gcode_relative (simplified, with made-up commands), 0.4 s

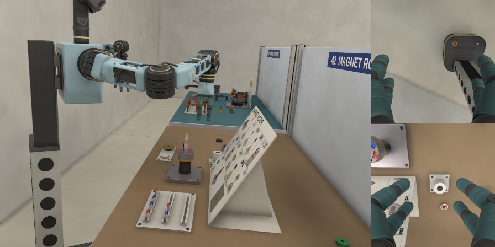R 466 -315 1052, -1 0 -100, 50 86 -1, 59, tips 19 -38 131, 19 38 131, -19 38 131, -19 -38 131. L 310 350 1076, 0 0 -100, 0 -100 0, 112, tips 19 66 131, 19 -66 131, -19 -66 131, -19 66 131. Base. Camera -156 -1408 1314, 43 87 -23, 90 -43 5

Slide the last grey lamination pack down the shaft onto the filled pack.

T1 G91 G1 X82.0 Y35.8 Z-0.7 A-0.1 B-0.1 C25.5 S59.6
T2 G91 G1 X0.1 Y0.3 Z-0.1
